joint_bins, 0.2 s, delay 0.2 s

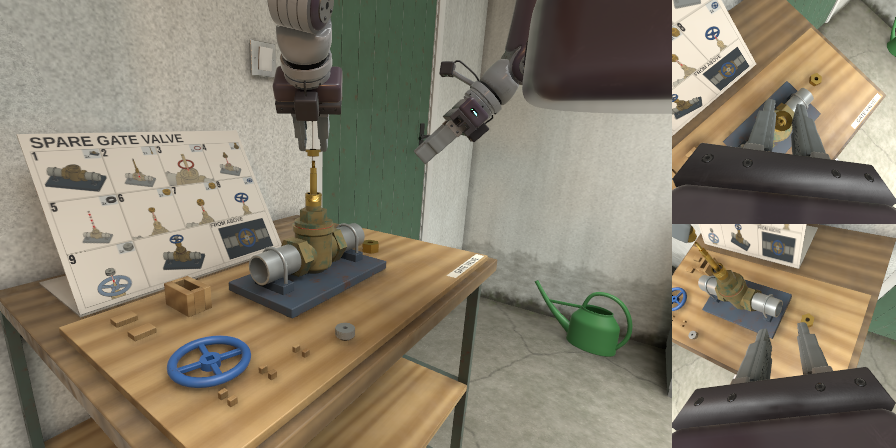R joints 26 -6 82 97 116 42 8, 390 -202 235, 61 36 -71, 52 -85 1, 35. L joints -12 32 26 104 118 29 23, 490 3 261, 38 -52 -77, -81 -59 0, 24. Torso joints 872. Base. Camera 46 492 297, 60 -75 -26, -78 -63 2

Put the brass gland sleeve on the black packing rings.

128 128 128 128 128 128 128 94 122 141 105 131 92 109 169 39 128 128 128 128
